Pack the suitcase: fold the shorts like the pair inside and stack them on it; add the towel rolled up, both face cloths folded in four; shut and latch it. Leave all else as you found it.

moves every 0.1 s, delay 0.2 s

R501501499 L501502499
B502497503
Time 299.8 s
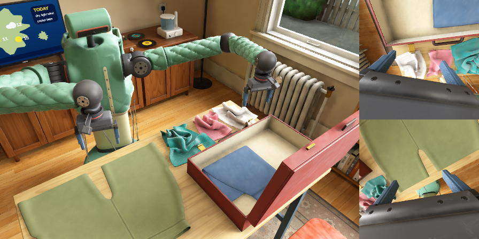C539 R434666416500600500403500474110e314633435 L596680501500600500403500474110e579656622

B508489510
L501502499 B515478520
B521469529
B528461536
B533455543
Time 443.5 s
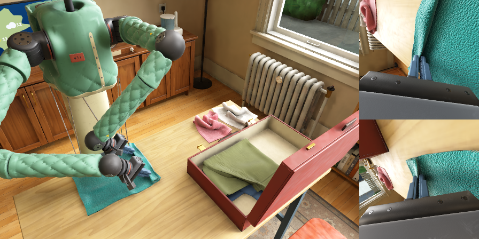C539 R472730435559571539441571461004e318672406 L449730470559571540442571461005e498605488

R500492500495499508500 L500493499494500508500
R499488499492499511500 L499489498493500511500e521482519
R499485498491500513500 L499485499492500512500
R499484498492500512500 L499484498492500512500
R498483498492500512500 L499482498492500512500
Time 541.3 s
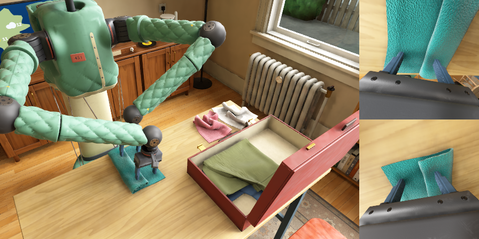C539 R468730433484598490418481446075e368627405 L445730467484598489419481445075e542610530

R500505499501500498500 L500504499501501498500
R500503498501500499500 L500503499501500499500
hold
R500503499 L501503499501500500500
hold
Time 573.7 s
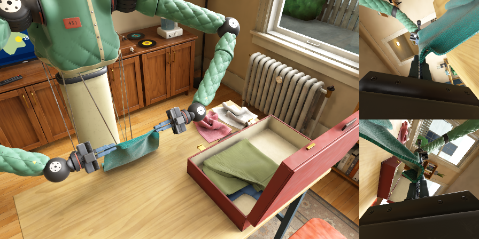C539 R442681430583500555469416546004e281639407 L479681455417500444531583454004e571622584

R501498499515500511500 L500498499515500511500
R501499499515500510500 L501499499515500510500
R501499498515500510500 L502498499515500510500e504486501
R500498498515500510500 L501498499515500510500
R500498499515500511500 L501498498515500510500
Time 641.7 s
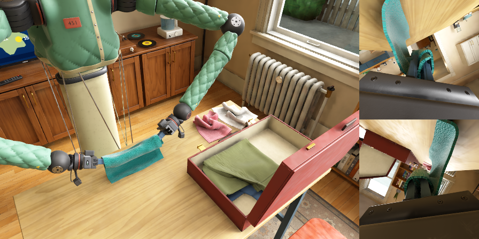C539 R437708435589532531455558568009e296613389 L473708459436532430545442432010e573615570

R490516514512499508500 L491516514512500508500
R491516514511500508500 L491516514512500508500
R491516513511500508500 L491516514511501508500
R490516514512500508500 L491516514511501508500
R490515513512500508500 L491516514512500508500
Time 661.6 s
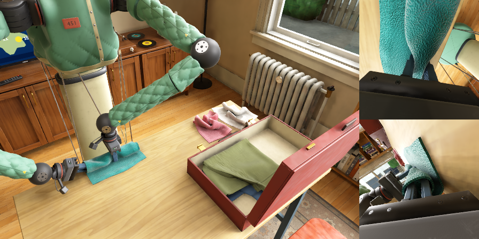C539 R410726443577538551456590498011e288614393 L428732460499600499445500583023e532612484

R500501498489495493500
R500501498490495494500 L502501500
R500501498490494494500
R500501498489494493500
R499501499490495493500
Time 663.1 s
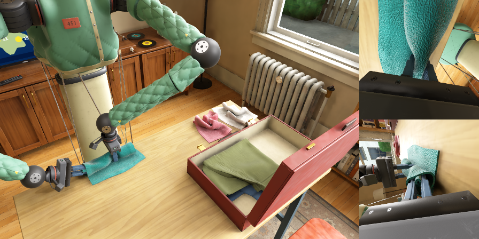C539 R405724436577539551484589457011e280612396 L428732459499600499445500583022e533611484

R493497492498500499500
R492497492498499498500
R492497492498499498500
R494497494498500499500
R496498496
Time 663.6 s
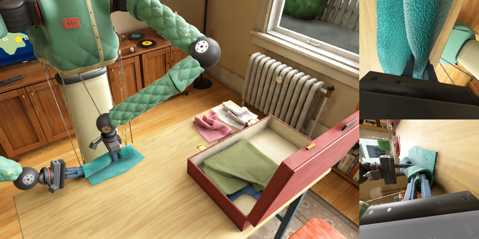C539 R401722432578539550487587453011e275610398 L428732459499600499445500583022e533611484

R498500497499500500500
hold
hold
hold
L503501499501499500518
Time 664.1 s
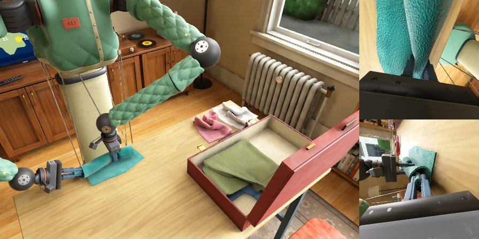C539 R399721431578539549488586451011e274609399 L428732459499600499445500583022e533611484

L504501497501499499538
hold
hold
L502501500
L502501499500500500520
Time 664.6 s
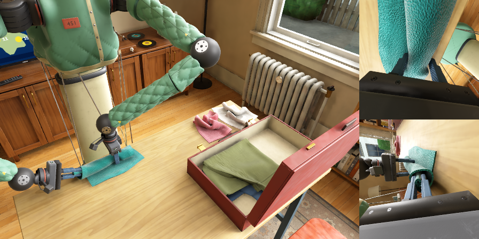C539 R399721431578539549488586451011e273609399 L429732459500600500444500583060e532611484

R501501500
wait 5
L501502500
hold
hold
hold
hold
L500504499500501501500
hold
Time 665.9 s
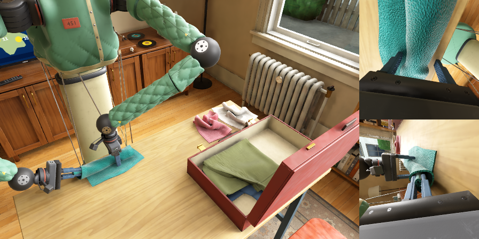C539 R399721431578539549488586451011e273609399 L429732459500600500444500583080e532611484

L501504499
hold
hold
hold
hold
R502501500502501501510 L501502500
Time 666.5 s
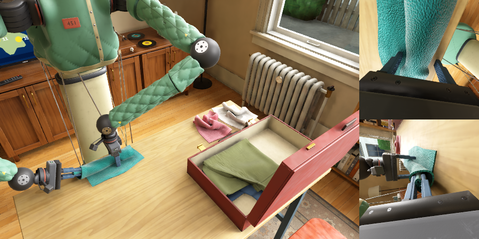C539 R399721431578539549488586451011e273609399 L429733458500600500444500583080e532612484

R503500501505502503497
R503500502508503505500
R504500503510504506496
R504500503510504506500
R504500502510504506500
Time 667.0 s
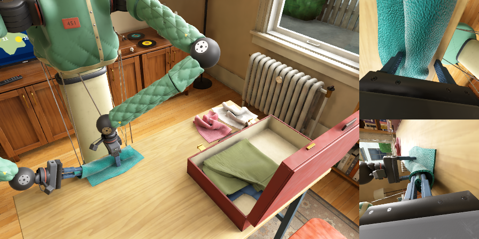C539 R400721432578538550480590461011e275608398 L429733458500600500445500583080e532612484

R504500502511504507500e496498502
R503501503511504507500e492500504
R503501503510504506500
R503501503510504506500
R504501502510505507500
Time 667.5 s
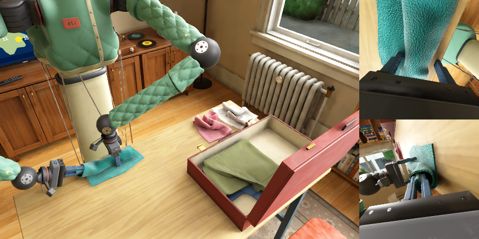C539 R401720433577538551467593481011e277608397 L429733458500600500445500583080e532612484

R504501502510505507500
R504501502510505507500
R503502502510505507500 L501503500
R503502503510504507500
R503501502510504507500 L501502500
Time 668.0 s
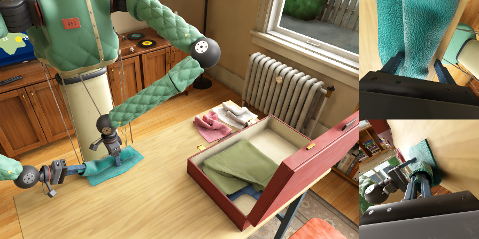C539 R403720435577537551455589503011e280607395 L429733458500600500445500583080e532612484

R503501502510505507500
R503502502510505507500
R503502503510505507500
R503502503509505506500
R503501502509505506500
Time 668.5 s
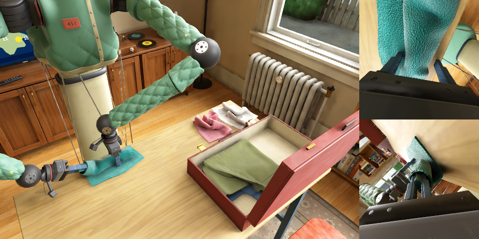C539 R404720436577537552445580524011e283606393 L429733459500600500445500583080e532612484

R503501502510504507500
R503502503510504507500
R503503503510505507500
R504503503510505507500
R504504503510505507500
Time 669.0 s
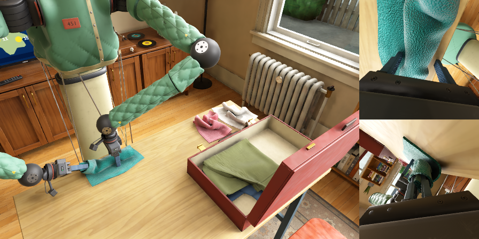C539 R405721438577537552439567543011e286605391 L429733459500600500445500583080e532612484

R504504503510505507500
R503505503510505507500
R504505503510505507500
R504505504510505507500
R504506504510504507500
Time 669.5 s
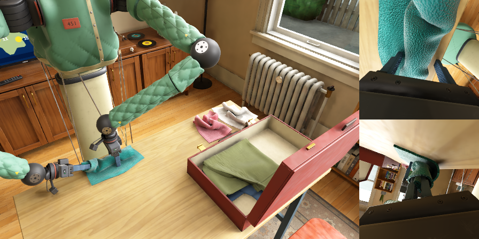C539 R406722440577537552437548560011e290605389 L429733459500600500445500583080e532612484

R504506504510504507500
R505506503509505507500e508495496
R505507504509505507500e514494494
R506508505510505507500e517494493
R506508506509505506500e516498495
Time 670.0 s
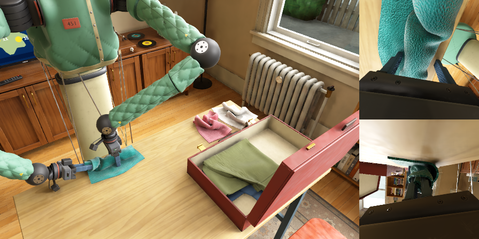C539 R408725442577537552438528573010e298604386 L429733459500600500445500583080e532612484

R504506504506504504500e506498498
R502504502503502502500e498498500
Re493500502
hold
hold
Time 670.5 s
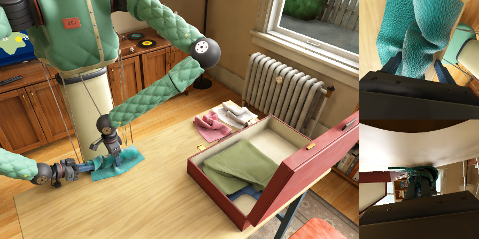C539 R409727444578537551440517579010e305604384 L429733459500600500445500583081e532612484

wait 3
R502501500
hold
hold
R502502500
hold
L501502499501500500506
L502500499
L502497499501500501512
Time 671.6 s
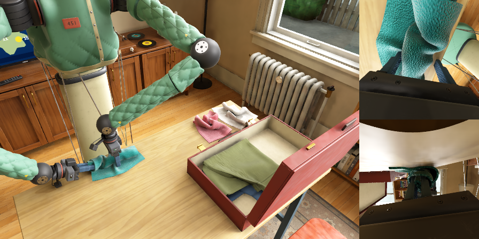C539 R410727444578537551440517578010e305604384 L429733458500600500445500583080e532612484

L502496499
L502495499500500500506
L502495499
L501496498
hold
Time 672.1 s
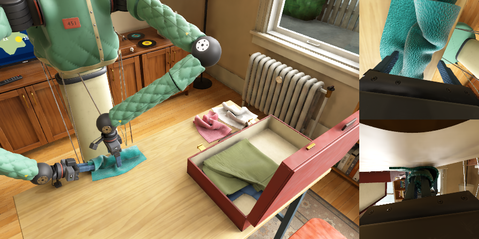C539 R410727444578537551440517578010e305604384 L429730458500600500445500583098e533609484

hold
hold
L500504497500500500497
L499507496500500500487
L500509497
L501508499
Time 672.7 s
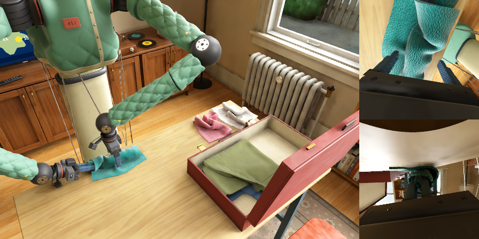C539 R410727444578537551440517578010e305604384 L429730457500600500445500583086e532610484

hold
hold
L501501499500500500485
hold
L501502499500500500486
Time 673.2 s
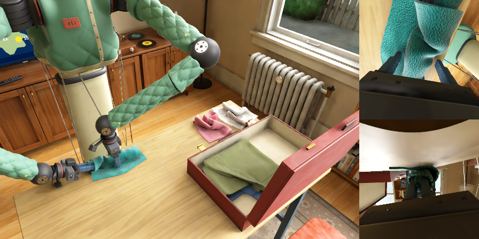C539 R410727444578537551440517578010e305604384 L428732457500600500445500583070e532611484

hold
hold
hold
L502501500500500501490
L502501500500500501490
L501502500500500500497
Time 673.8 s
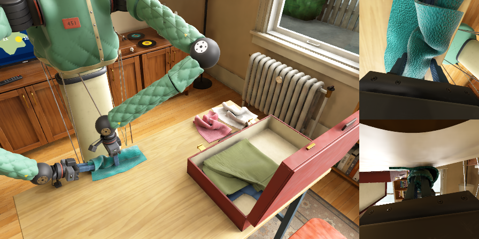C539 R410727444578537551440517578010e305604384 L428732457500600500445500583047e532611484

hold
hold
hold
L501501500500500500490
hold
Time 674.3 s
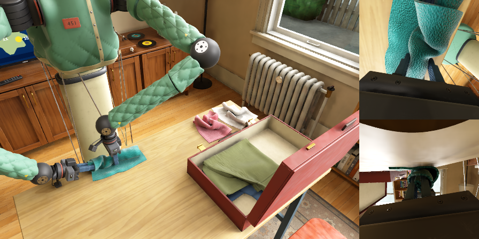C539 R410727444578537551440517578010e305604384 L428732457500600500445500583044e532611484

hold
L501502499
L501502499500500500490
L501502500500500500490
hold
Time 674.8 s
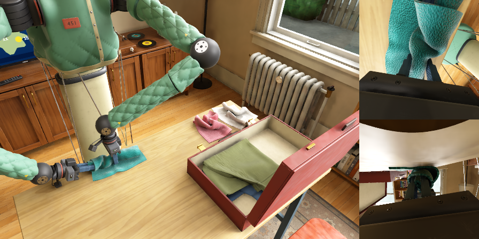C539 R410727444578537551440517578010e305604384 L428732457500600500444500583025e532611484

L502502499500500501497
hold
L501502500
hold
hold
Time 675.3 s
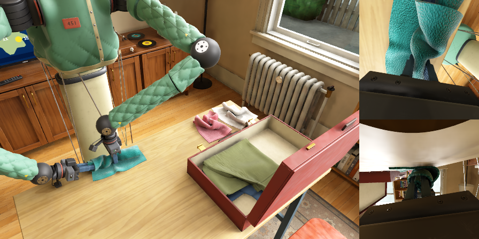C539 R410727444578537551440517578010e305604384 L428732457500600500444500583024e532611484

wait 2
R500501499
R498502498
R497502498499500500500
R497502497
R497502497
R498502497499500500500
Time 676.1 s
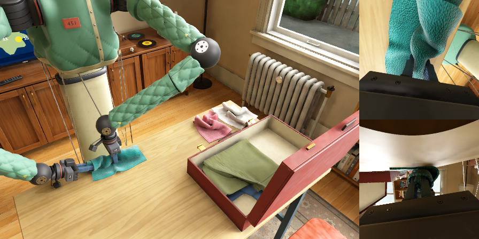C539 R408727443578537551440518578010e304603384 L428732457500600500444500583024e532611484

R498502497
R497502497e486499504
R497502497500500500500
R498502498499500499500
hold
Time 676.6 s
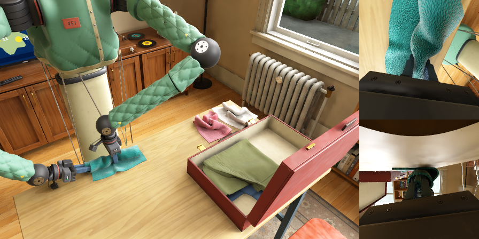C539 R406727442578538550440519578010e301603385 L428732457500600500444500583024e532611484

hold
hold
R501503500500499500510
R501504501500499500508
hold
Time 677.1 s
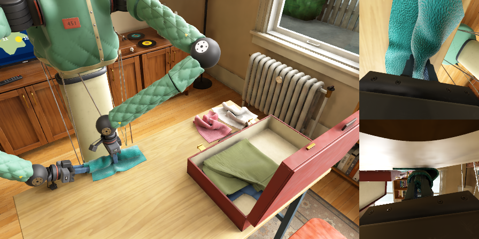C539 R406727442578537550440520578016e301604385 L428732457500600500444500583024e532611484

hold
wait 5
R501502499
R500502499
R500501499
R500501499
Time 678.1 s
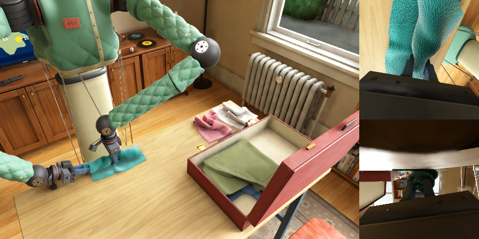C539 R405728442578537551440520577018e301604385 L428732457500600500444500583024e532611484

hold
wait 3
R500500499499499500500
R499499498497498499500
R498499497496498499500e485496504
R497499497496498499500
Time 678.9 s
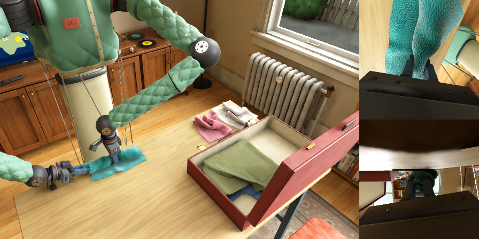C539 R405727441577538551439521577018e301603385 L428732457500600500444500583024e532611484

R496499497496498499500
R497500497497498499500
R497500497498499499500
R497500497498499499500e485498505
R496500497498499499500e482498506
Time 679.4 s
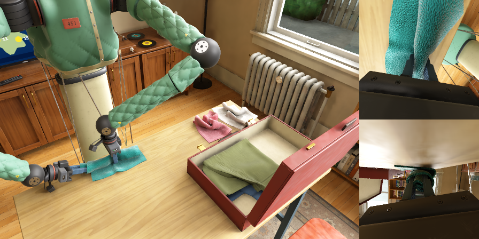C539 R403726440576539551437528573018e298601386 L428732457500600500444500583024e532611484

R496500496499499499500
R496500497499499499500
R497500497498499499500
R496500497
R496500497499499499500
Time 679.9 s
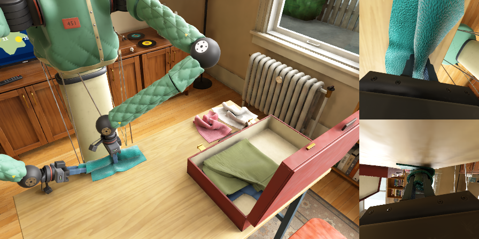C539 R400726439576539551437531571018e294601387 L428732457500600500444500583024e532611484

R496500497498499499500e484498506
R496500497498499499500
R496500497499499499500
R497500497499499499500
R497499497498500499500
